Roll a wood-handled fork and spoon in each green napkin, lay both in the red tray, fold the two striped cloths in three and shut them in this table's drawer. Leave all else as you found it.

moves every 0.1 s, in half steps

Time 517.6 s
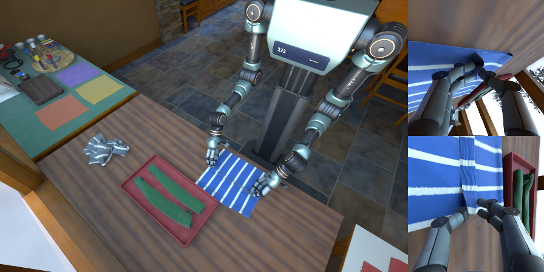C551 R513729385489574434451438439006t500488646i512510646m488511647e566666485 L562729346439575474484457411006t500512646i512489647m488489647e647666421

Ri500503500 L501498502t500504500i500497500m500497500
Lt500501500
L501498502
Rt500498500i500503500m500503500 Lt500502500i500497500m500497500
hold
Li500498500
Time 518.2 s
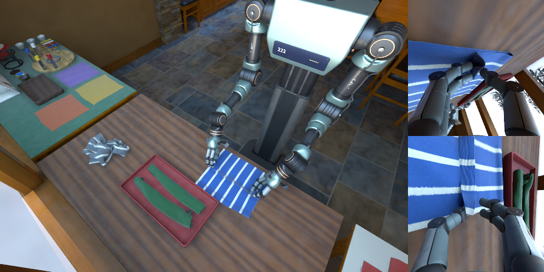C551 R513729385489574434451438439012t500485645i512514646m488514646e566666486 L562729346438575475484457411013t500515646i512486647m488486647e647666421

hold
Rt500497500i500503500m500503500 Lt500503500i500497500m500497500
hold
Lt500502500
Li500499500
hold
R502498503 L504498502
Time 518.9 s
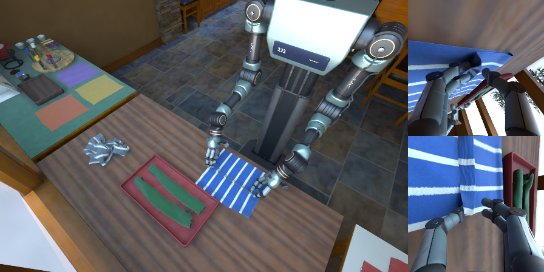C551 R513729385489574434451438439020t500481645i512518646m488518646e566666486 L562729346438575475484457411020t500519646i512482647m488482647e647666421

R502496506 L505496503
R505494509 L508494507
R506492513 L511492507
R508492517 L513492510
